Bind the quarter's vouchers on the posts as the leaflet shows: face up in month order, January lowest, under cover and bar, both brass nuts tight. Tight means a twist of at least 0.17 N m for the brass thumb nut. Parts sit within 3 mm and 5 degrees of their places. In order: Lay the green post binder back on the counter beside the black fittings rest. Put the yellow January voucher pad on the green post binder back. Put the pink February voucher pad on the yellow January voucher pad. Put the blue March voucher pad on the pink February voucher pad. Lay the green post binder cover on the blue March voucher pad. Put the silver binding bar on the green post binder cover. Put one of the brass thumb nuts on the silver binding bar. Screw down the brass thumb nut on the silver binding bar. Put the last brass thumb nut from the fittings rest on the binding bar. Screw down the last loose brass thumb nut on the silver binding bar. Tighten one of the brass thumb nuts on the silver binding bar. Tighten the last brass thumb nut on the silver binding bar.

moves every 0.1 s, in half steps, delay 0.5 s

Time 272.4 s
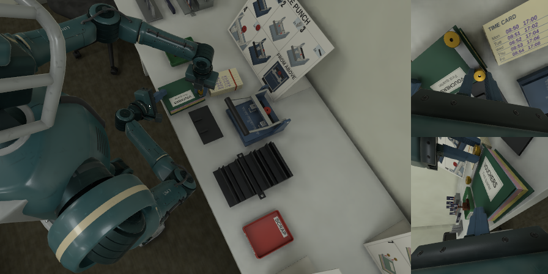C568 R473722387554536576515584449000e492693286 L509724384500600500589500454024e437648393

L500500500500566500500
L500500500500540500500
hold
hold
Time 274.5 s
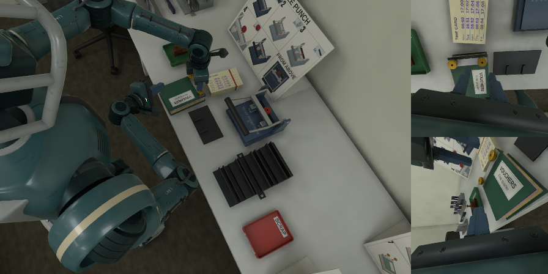C568 R470708386554538575515584447002e492692288 L505707385500600500516500401043e432637400

hold
hold
hold
hold
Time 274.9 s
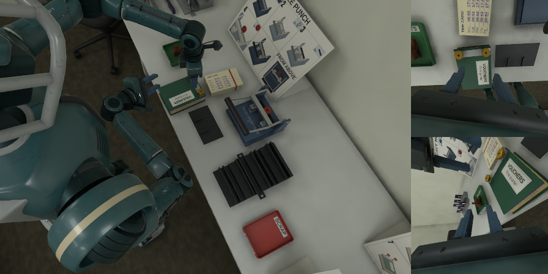C568 R468703386554538575515584447038e489693288 L501703386500600500516500401060e428635403

hold
hold
hold
hold
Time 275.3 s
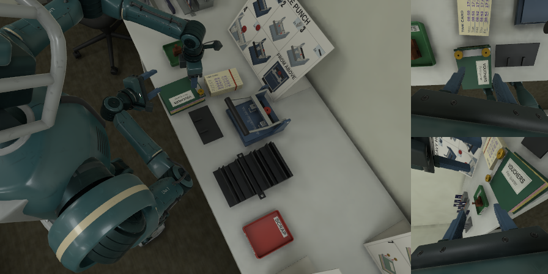C568 R468703386554537576515584448060e489692288 L501703386500600500516500401060e428635403

hold
hold
R499500502
hold
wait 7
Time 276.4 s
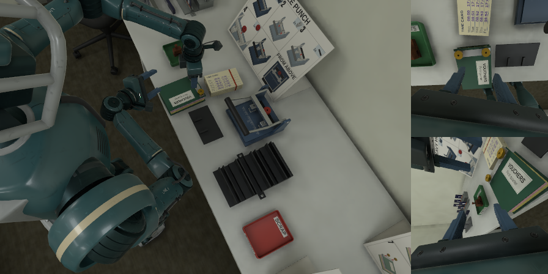C568 R467703386554537576515584448060e489692289 L501703386500600500516500401060e429635403

hold
hold
hold
